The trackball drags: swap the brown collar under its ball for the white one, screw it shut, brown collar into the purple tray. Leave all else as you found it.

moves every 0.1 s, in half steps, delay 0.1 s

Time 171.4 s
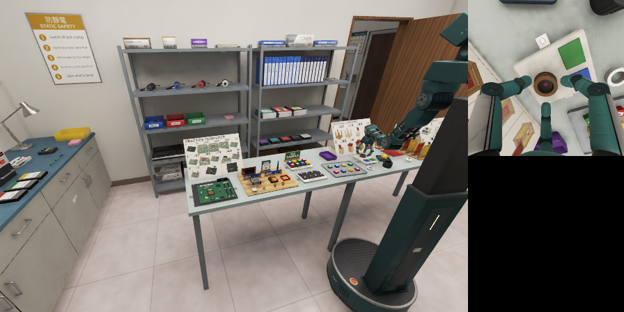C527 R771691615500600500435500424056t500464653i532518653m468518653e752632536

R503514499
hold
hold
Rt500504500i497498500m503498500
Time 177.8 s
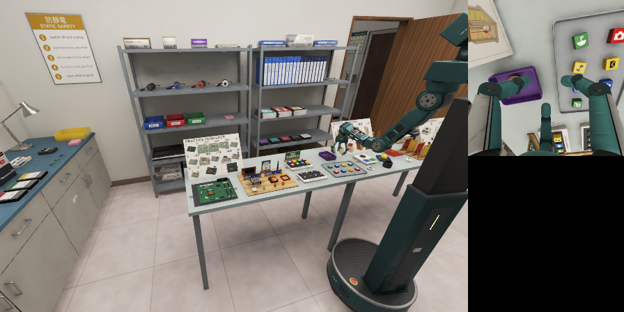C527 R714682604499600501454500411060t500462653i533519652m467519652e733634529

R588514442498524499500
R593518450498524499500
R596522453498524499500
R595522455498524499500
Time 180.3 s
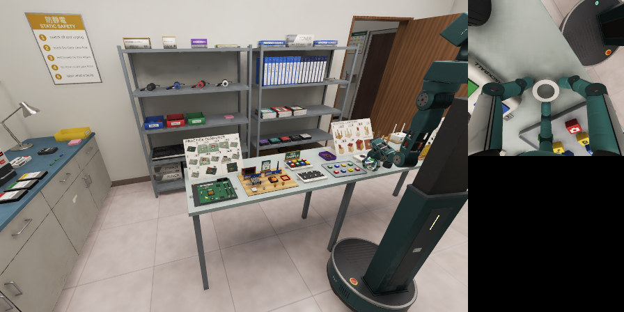C527 R764702575500600500420500441047t500468652i527516652m472516652e748642499

Rt500501500i499499500m499500500
Rt500503498i494496498m505497498
Rt500508496i488493495m510494495
Rt500512496i485491494m515492494
Rt500511496
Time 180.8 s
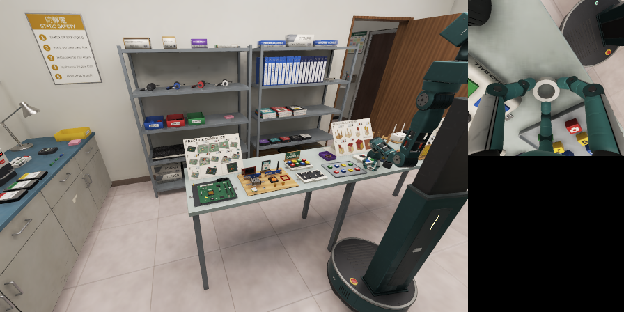C527 R764702575500600500420500441041t500471652i525515652m475514652e748642499

hold
hold
R500476500
R501452503
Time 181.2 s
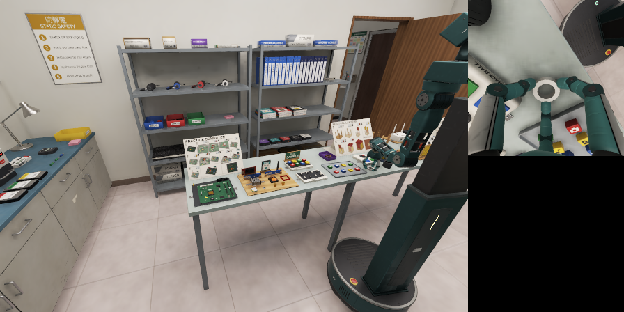C527 R764701575500600500420500441041t500472652i525515652m475514652e748642499

R501436514502498501500
R505434531500496500500
R512450560500490500500
R515474587499486502500
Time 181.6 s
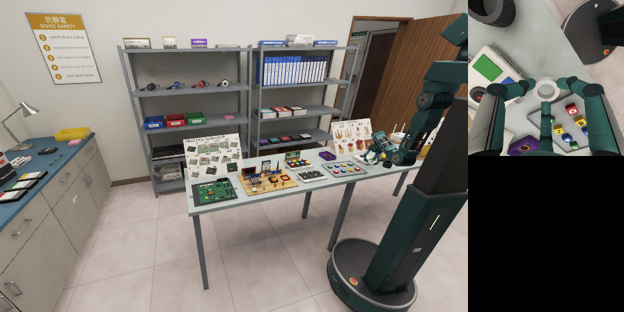C527 R764690578500600501420500439041t500472652i525515652m475514652e748642502

R517492599497484501500
R518498602500484500500
R517500599501484498500
R516498592503484499500
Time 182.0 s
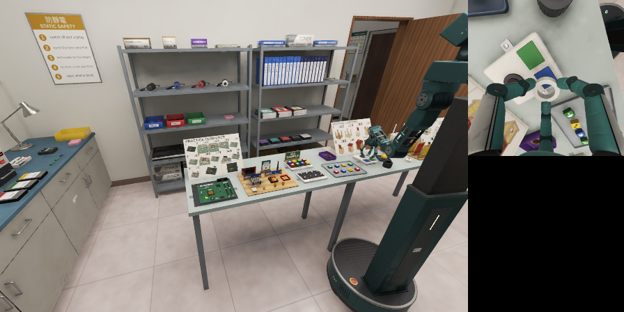C527 R768687598499600499428499431041t500472652i525515652m475514652e750639521

R513498574502488501500
R510500552502492501500
R505500528
R501500510
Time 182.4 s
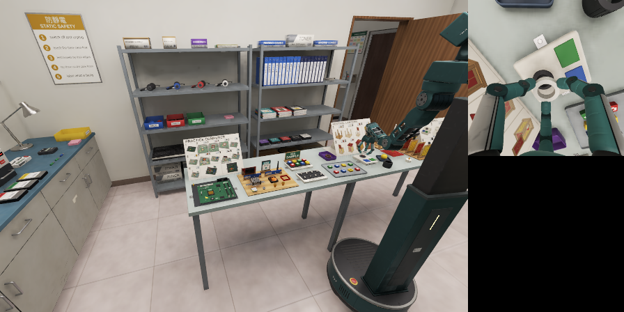C527 R771687615499600499434499424041t500472652i525515652m475514652e752633535

R499498502
hold
hold
hold
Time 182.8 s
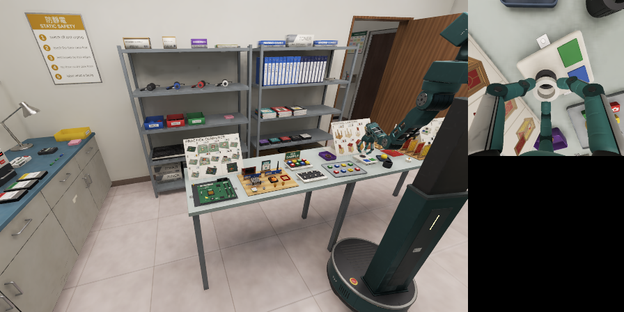C527 R771686615499600500434500425041t500472652i525515652m475514652e753632537

R500518500
R500532500
R500532500
R500524500
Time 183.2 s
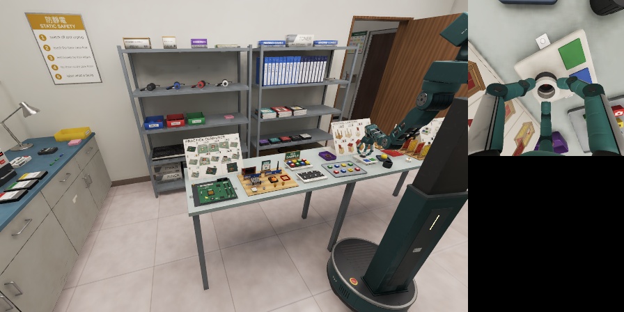C527 R771691615499600500434499425041t500472652i525515652m475514652e753632536

R500518500
R500514500
R500508500
R500504500
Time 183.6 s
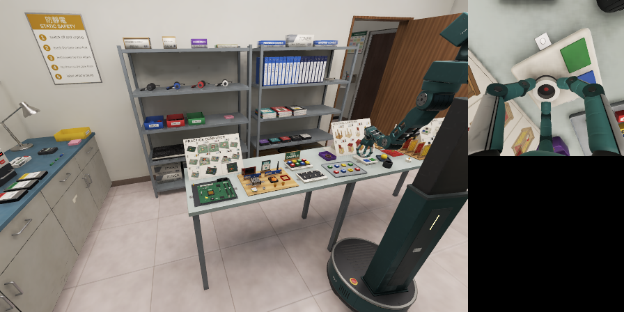C527 R771694615499600500434500425041t500472652i525515652m475514652e753632537

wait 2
Rt500505499i493496498m507496498
Rt500499500i499500500m501500500
Ri501500500m499500500
Rt500499500i501501500m499501500
Rt500498500i502501500m498501500
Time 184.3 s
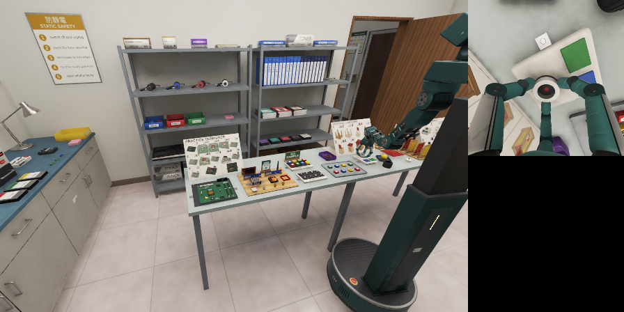C527 R771694615499600500434500425044t500470652i527515652m474515652e753632537

Rt500497500i502501500m498501500
Rt500495500i504502500m496502500
Rt500496500m496502500
Rt500497500
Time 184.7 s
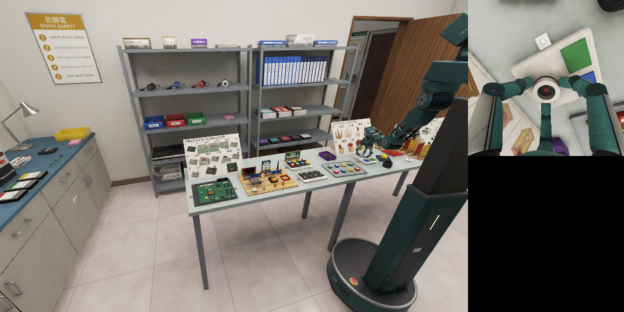C527 R771694615499600500434500425051t500466652i530517652m471517652e753632537

hold
R500486500
R500462500
R519448499t500499500i501501500m499501500
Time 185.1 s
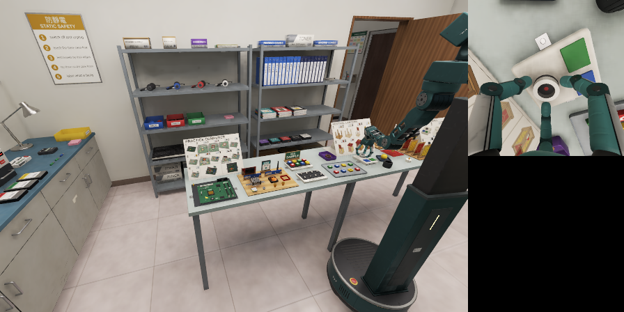C527 R771692615499600500434500425055t500464652i531518652m469518652e753632536

R549452498
R580466497t500499500
R599484496
R607496494
